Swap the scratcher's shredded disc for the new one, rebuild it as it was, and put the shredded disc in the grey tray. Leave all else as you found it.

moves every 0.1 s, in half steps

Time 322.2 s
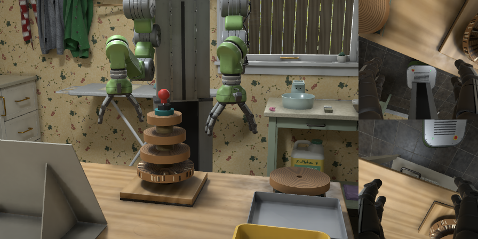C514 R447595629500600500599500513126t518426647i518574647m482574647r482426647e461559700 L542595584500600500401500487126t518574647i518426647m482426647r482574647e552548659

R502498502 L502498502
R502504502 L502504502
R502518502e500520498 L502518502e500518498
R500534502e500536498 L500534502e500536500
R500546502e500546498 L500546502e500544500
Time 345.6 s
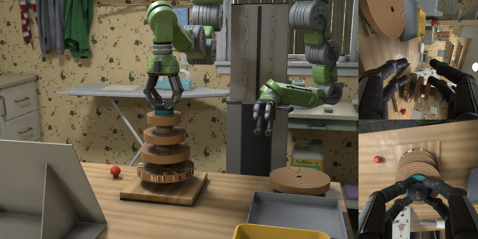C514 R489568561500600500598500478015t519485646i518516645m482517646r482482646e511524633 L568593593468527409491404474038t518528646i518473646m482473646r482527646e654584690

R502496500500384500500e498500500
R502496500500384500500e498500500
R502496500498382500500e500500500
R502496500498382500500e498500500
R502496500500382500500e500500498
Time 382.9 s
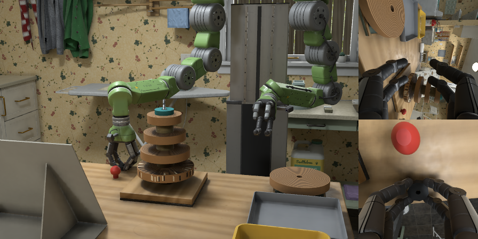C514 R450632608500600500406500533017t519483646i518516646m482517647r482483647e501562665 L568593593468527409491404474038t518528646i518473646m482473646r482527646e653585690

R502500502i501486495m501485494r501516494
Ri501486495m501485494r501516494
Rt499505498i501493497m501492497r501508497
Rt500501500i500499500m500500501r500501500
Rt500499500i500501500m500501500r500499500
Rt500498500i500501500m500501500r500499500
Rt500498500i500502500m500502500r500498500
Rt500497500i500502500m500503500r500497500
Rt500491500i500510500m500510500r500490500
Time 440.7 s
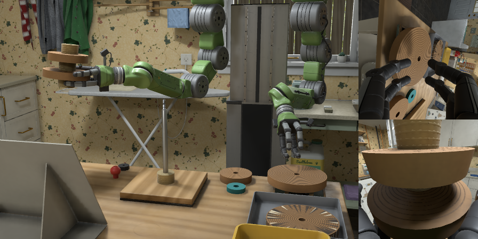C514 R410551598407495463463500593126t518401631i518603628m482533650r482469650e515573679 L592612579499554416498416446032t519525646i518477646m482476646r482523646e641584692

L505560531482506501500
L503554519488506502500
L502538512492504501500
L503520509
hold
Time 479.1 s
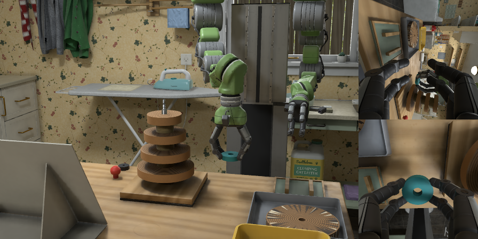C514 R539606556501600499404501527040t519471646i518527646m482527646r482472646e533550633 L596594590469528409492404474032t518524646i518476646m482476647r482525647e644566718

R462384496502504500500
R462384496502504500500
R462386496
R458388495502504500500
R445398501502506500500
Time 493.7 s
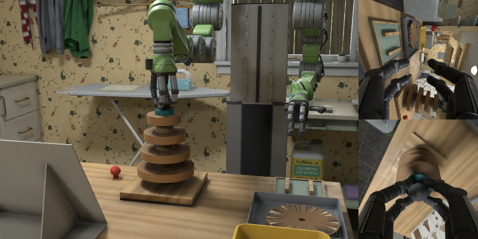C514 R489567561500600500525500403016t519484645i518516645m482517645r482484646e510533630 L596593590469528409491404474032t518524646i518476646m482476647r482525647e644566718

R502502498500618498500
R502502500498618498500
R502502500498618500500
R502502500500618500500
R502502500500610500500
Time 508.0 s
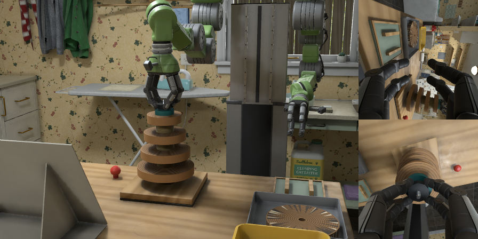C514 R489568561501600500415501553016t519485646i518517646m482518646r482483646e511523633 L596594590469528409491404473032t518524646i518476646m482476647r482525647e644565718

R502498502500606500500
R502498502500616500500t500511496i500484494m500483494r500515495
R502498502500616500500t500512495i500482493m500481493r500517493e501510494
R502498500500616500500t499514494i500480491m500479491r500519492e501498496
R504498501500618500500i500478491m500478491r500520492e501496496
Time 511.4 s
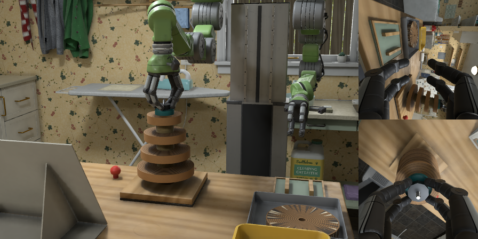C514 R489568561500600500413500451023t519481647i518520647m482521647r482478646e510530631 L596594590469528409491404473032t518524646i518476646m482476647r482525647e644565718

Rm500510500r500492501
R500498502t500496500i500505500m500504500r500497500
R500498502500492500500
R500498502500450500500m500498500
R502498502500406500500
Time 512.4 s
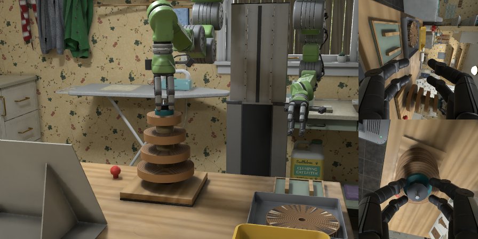C514 R489568561500600500521500402039t519472647i518528647m482528647r482472646e511524633 L596594590469528409491404474032t518524646i518476646m482476647r482525647e644565718

R502498502500384500500e500496498
R502498502500384500500e500502498
R502498502500382500500e500502498
R500498502500384500500e500500498
R500498502500384502500e501502496
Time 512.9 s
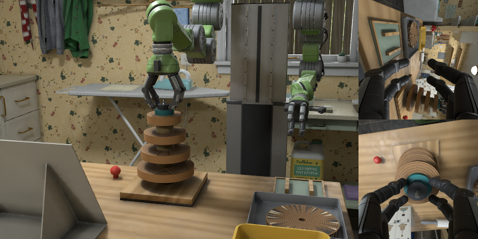C514 R490568561501600500594499465039t519472647i518528647m482528647r482472646e511524633 L596593590469528409491404474032t518524646i518476646m482476647r482525647e644565718

R500498502500382502500
R502498502500382500500e502496502
R502498502500382500500e500502502
R502498502500382500500e500504500
R502498502500382500500e500504500
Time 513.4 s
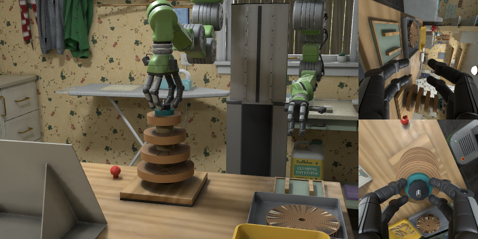C514 R490568561500600500564500577039t519472647i518528647m482528647r482472646e511523633 L596594590469528409491404473032t518524646i518476646m482476647r482525647e644565718

R502500502498382500500e500502500
R500498502498384500500e500500500 Le502508498
R499498504500384500500e500502498
R501500504500384500500e500502498
R502498502498382502500e500502498
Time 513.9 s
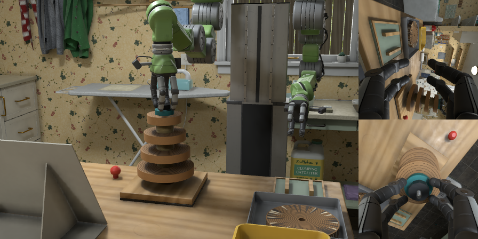C514 R490568561501600500459500591039t519472647i518528647m482528647r482472646e511524633 L596594590469528409491404473032t518524646i518476646m482476647r482525647e644565718

R500498502498382502500e500502498
R500500502500390500500 Le500508500
R502498502500434500500
R501498504500478500500
hold
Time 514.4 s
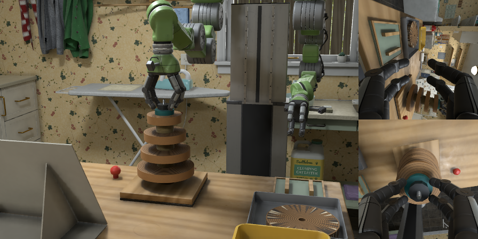C514 R490568561500600500408500539039t519472647i518528647m482528647r482472646e511523633 L596594590469528409491404474032t518524646i518476646m482476647r482525647e644566718

hold
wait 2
Rt500505500i500495500m500494500r500504500
hold
Rt500505500i500495500m500494500r500504500
Rt500505500i500495500m500494500r500504500
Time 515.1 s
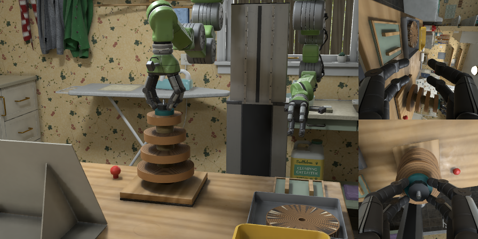C514 R490568561500600500408500538030t519477647i518523647m482522647r482475646e511523633 L596594590469528409491404473032t518524646i518476646m482476647r482525647e644566718

Rt500505500i500495500m500494500r500504500
Rt500505500i500495500m500497500r500504501
Rt500505500i500495500m500500499r500504500
R502498500t500501500i500499500r500505500
Rr500506500
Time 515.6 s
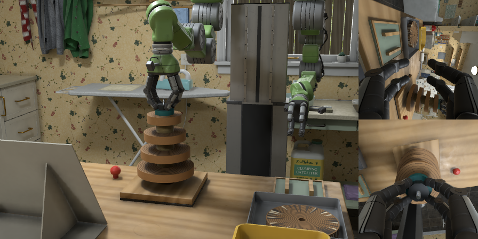C514 R489568561500600500408500538021t519482647i518519647m482521647r482480647e511523633 L596594590469528409491404473032t518524646i518476646m482476647r482525647e644566718

Rt500506498i500491497m500489497r500507498
Rt500511496i500484494m500483495r500513495
Rt500511496i500482494m500482494r500515494
R502498502500526500500i500484494r500515494
R502498502500574500500r500514494
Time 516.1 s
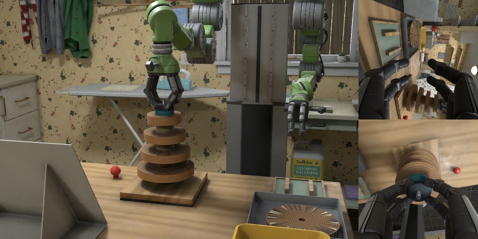C514 R489568561500600500411500546015t519485646i518516646m482519646r482482647e511523633 L596594590469528409491404474032t518524646i518476646m482476647r482525647e644566718

R502498502500606500500
R502498502500616500500t499510496i500484494m500483494r500515494
R502498502500618500500t499512495i500482493m500481493r500517493e499512494
R504498503500618500500t499513494i500480491m500478491r500519492e501502496
R504498503500616500500i500479491r500520491e500498498
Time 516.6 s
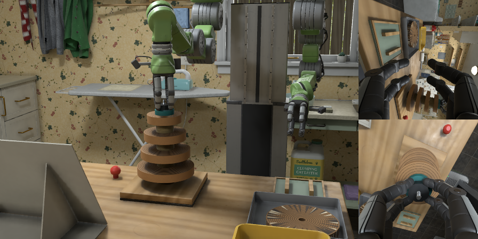C514 R489568561500600500498500600014t519486646i518516646m482518646r482483646e511527632 L596594590469528409491404473032t518524646i518476646m482476647r482525647e644565718

R504496501500616500500t499513494m500478491e501498496
R504496501500618500500e501500496
R504496501500618500500e501500496
R504496501500618500500e501498496
R504496501500618500500e500494500 Le500508498
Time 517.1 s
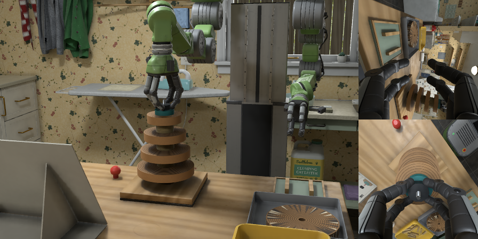C514 R489568561500600500589500546014t519486646i518516646m482518646r482483646e511528632 L596594590469528409491404473032t518524646i518476646m482476647r482525647e644565718

R502496498500618500500e500494500
R502496498500616500500e501498496
R502496498500616500500e501498496
R502496498500616500500e500498498
R502498498500618500500e500498498
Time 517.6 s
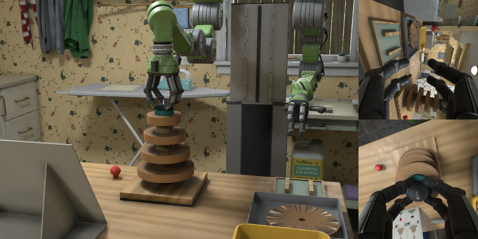C514 R490568561500600500580500440014t519485646i518515646m482517646r482482646e511528632 L596594590469528409491404473032t518524646i518476646m482476647r482525647e644565718

R500498500500618500500e500498498
R500496500500616500500e500500498
R500496500500618500500e500500498
R500498500500618500500e500496500 Le502508500
R500498502500618500500e500494500
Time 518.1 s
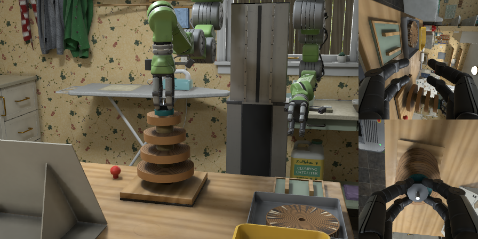C514 R490568561500600500481500402013t519485646i518515646m482517646r482482646e511528632 L596594590469528409491404473032t518524646i518476646m482476647r482525647e644565718

R500498502500618500500
R502498502500616500500e499514496
R502498502500590500500
R502498502500544500500
Rt499512495i500483493m500481493r500519493
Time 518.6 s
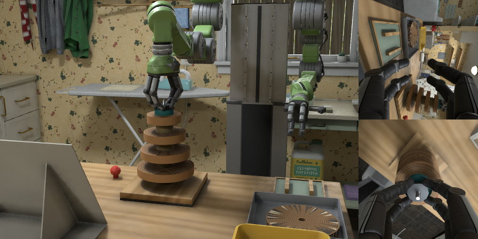C514 R489568561500600500413500451013t519485646i518515646m482517646r482482646e510530631 L596594590469528409491404473032t518524646i518476646m482476647r482525647e644566718

Rt499511496i500485494m500483494r500517494
Rt499512495i500483492m500481492r500519492
Rt499510496i500485494m500484494r500516494
Rt499501498i500496497m500494497r500506497
Rt499491500i500508500m500506500r500495500
Rt499488500i500512500m500510500r500491500
Rt499488501i500513501m500511501r500490501
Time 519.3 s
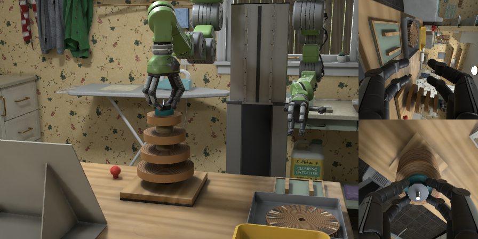C514 R489568561500600500413500451032t519475646i518523646m482524646r482476646e510530631 L596594590469528409491404473032t518524646i518476646m482476647r482525647e644566718

Rt500494501i500508501
Ri500503500m500503500r500498500
R500498502t500501500
R500498502498474500500t500501500i500499500m500499500r500501500
R500498502498426500500
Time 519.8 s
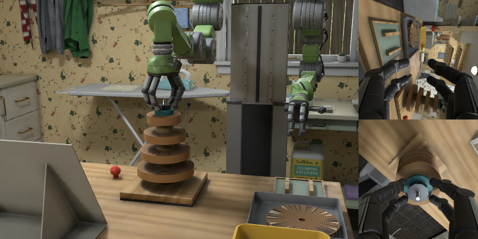C514 R489568561500600500422500438040t518472647i518528646m482528646r482472646e510530631 L596594590469528409491404473032t518524646i518476646m482476647r482525647e644566718

R501498504500394500500
R501498504500384500500e503470507 Le501500496
R502498502500382500500
R502498502500384502500e502486500
R502498502500384502500e500500498
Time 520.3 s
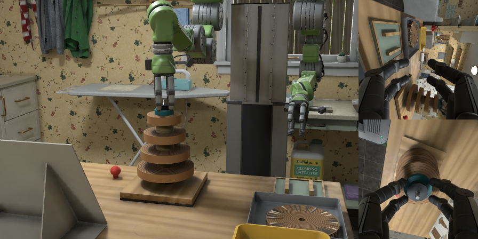C514 R490568561500600500520500402039t518472647i518528647m482528647r482472647e511524633 L596594590469528409491404473032t518524646i518476646m482476647r482525647e644565718

R500500502500382500500
R500500502500382500500e500496500
R500498502500382500500e500502500
R502498502500382500500e498502498
R502496502500384500500e500500498
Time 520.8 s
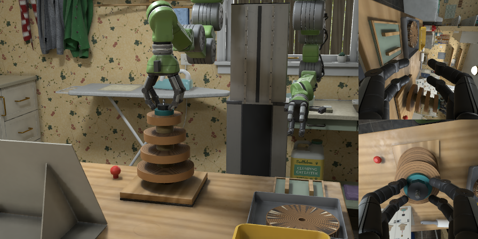C514 R489568561500600500594500465039t518472647i518528647m482528647r482472647e511524633 L596594590469528409491404473032t518524646i518476646m482476647r482525647e644565718

R502498502500384500500e500502498
R502498502500384500500e500502500
R500498502500382500500e500502500
R500498502498382500500e500504498
R500498502498382500500
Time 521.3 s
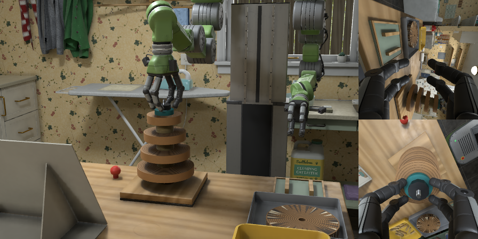C514 R490568561501600500564500577039t518472647i518528647m482528647r482472647e511524633 L596594590469528409491404473032t518524646i518476646m482476647r482525647e644565718

R501498504498382502500e502494502
R501498504500382502500e500502502
R502500502500382500500e500504498
R502498502500384500500e498504498
R500498502498384500500e500504498
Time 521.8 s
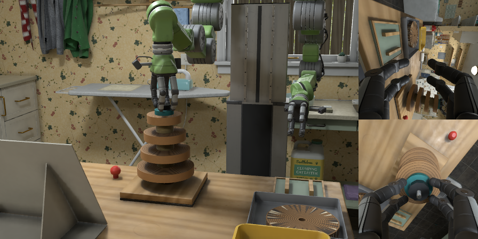C514 R490568561500600500459500591039t518472647i518528647m482528647r482472647e511524633 L596594590469528409491404473032t518524646i518476646m482476647r482525647e644565718

R500500502498382500500e500502498
R500498502500382502500e500498500 Le502508498
R501498504500410502500
R501498504500458500500
hold
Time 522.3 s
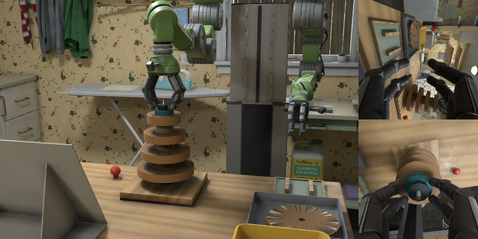C514 R489568561500600500408500538039t518472647i518528647m482528647r482472647e511523633 L596594590469528409491404473032t518524646i518476646m482476647r482525647e644565718

hold
R502500502500500500500
hold
R502498502t500505500i500495500m500495500r500505500
hold
Rt500505500i500495500m500495500r500505500
Rt500505500i500501500m500499500r500505500
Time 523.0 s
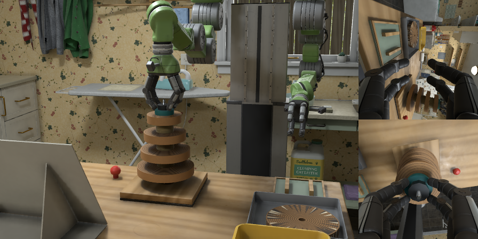C514 R489568561500600500408500538031t518477647i518524647m482524647r482476647e511523633 L596594590469528409491404473032t518524646i518476646m482476647r482525647e644565718

Rt500505500i500501500m500501500r500499500
Rt500505500m500501500r500498500
Rt500505500
Rt500505500r500499500
Rt500502499i500496499m500496499r500504499
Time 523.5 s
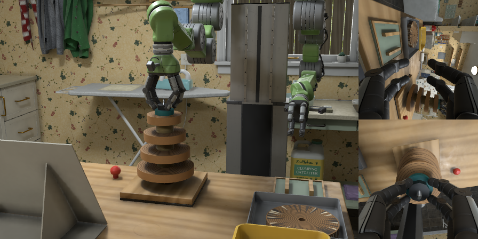C514 R490568561500600500408500538025t518484647i518525647m482525647r482476647e511523633 L596594590469528409491404473032t518524646i518476646m482476647r482525647e644565718

Rt500506497i500490497m500489497r500510497
R498500502500526500500t500507497i500488497m500488497r500512497
R498498502500574500500t500508497i500489497m500489497r500511497
R499498504500608500500t500508497i500492498r500507498
R500498502500616500500t500509497i500492498m500490497r500508498
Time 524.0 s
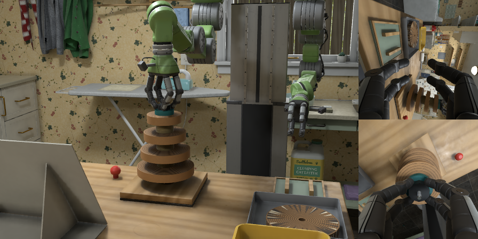C514 R489568561500600500436500577017t519485646i518518645m482519646r482483645e511526632 L596594590469528409491404473032t518524646i518476646m482476647r482525647e644565718

R502498502500616500500t500510496i500490497m500488496r500510497e499510496
R501498504500618500500t500511496i500488496m500486495r500511496e500500498
R501498504500618500500e500496500 Le500506498
R502498502500618500500e500496500
R504498503500618500500
